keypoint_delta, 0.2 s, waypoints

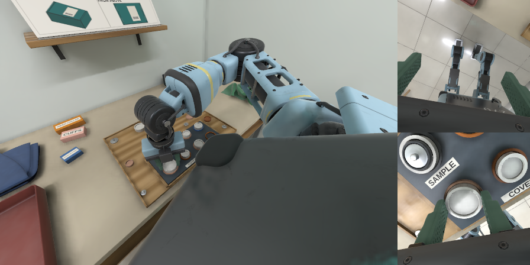R -100 393 240, -1 100 0, 95 1 31, 46. L -240 116 -82, 0 100 0, 51 0 86, 110. Base. Head -60 45. Camera 436, 0 71 70, 100 0 0

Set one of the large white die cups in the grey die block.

R500501500486500495514500505 L500500500 E500500
